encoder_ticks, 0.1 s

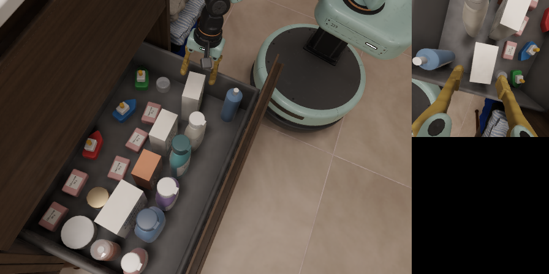R joints 41 73 47 12 52 -63, 418 -264 179, 23 2 -97, 25 -97 4, 66. Torso joints 327. Camera 848 -41 915, -36 -13 -93, -54 84 9
2517,2874,2581,2187,2638,1331,66,327

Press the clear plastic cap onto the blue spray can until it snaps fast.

2561,2915,2572,2331,2609,1165,66,327
